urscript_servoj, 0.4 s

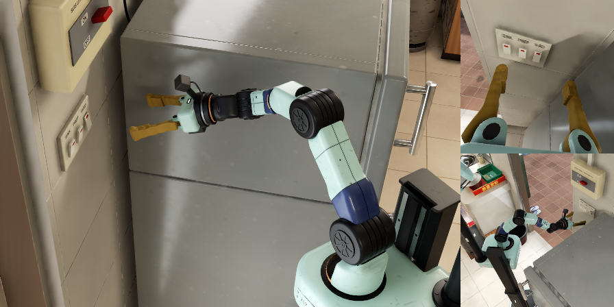R joints 89 35 91 103 42 -124, 217 -481 1354, 67 -67 -31, -71 -71 0, 99. Torso joints 995. Camera 750 572 2246, -44 -62 -64, -83 55 4
servoj([1.5495, 0.6121, 1.5809, 1.7938, 0.7409, -2.1566])
rq_move(2)
set_torso([0.995])

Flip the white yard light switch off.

servoj([1.5534, 0.5999, 1.5980, 1.7897, 0.7465, -2.1572])
rq_move(1)
